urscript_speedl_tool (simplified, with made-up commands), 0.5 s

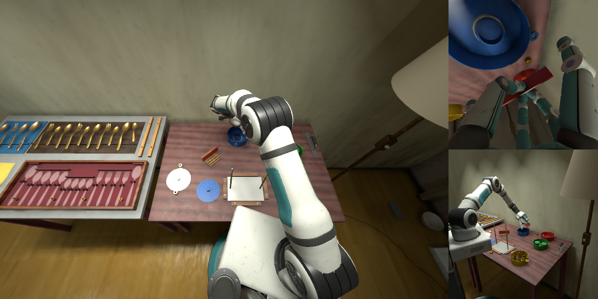R 131 723 644, 61 76 23, 70 -65 30, 3, tips 0 -8 143, 89 -29 145, 6 8 146, -7 8 145, -100 -32 140. Base. Camera 847, 0 84 54, 100 0 0

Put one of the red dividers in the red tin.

speedl(in_tool([-0.049, 0.123, 0.075, 0.47, 0.15, -0.91]), a=5)
rq_move(255)
set_thumb([0.000, 0.000, 0.000])
set_index([0.000, 0.000, 0.000])
set_middle([0.000, 0.000, 0.000])
set_ring([0.000, 0.000, 0.000])
set_little([0.000, 0.000, 0.000])
set_base([0.000, 0.000, 0.000])
